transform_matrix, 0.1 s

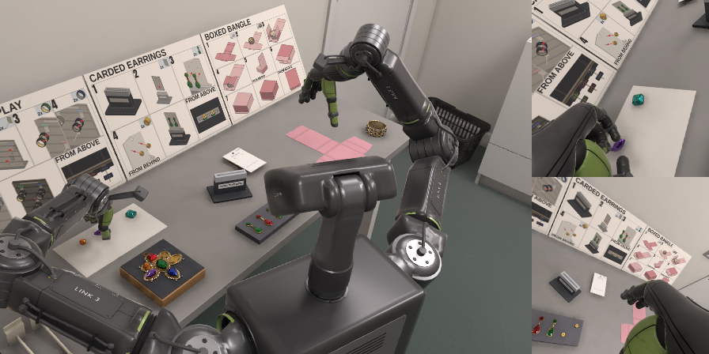R 439 -287 1173, 0 0 -100, 100 0 0, 96, tips 15 -12 123, 21 106 124, 4 106 125, -13 107 122, -28 104 102. L 580 182 885, 0 -2 -100, -94 33 0, 10, tips 17 -29 106, 18 -65 108, 7 -43 75, -10 -40 66, -21 -39 60. Base. Camera -416 447 1790, 66 -47 -59, -53 -85 8
right matrix: 0.002 1.000 -0.001 0.439 1.000 -0.002 0.000 -0.287 0.000 -0.001 -1.000 1.173; gripper: 0.096; thumb: 0.015 -0.012 0.123; index: 0.021 0.106 0.124; middle: 0.004 0.106 0.125; ring: -0.013 0.107 0.122; little: -0.028 0.104 0.102
left matrix: -0.332 -0.943 -0.002 0.580 -0.943 0.332 -0.019 0.182 0.018 -0.005 -1.000 0.885; gripper: 0.010; thumb: 0.017 -0.029 0.106; index: 0.018 -0.065 0.108; middle: 0.007 -0.043 0.075; ring: -0.010 -0.040 0.066; little: -0.021 -0.039 0.060
base: 0.000 0.000 0.000

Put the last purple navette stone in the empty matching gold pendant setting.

right matrix: 0.001 1.000 -0.001 0.439 1.000 -0.001 -0.001 -0.287 -0.001 -0.001 -1.000 1.173
left matrix: -0.176 -0.984 0.005 0.605 -0.984 0.176 -0.010 0.189 0.009 -0.007 -1.000 0.871; thumb: 0.018 -0.029 0.106; ring: -0.010 -0.041 0.066
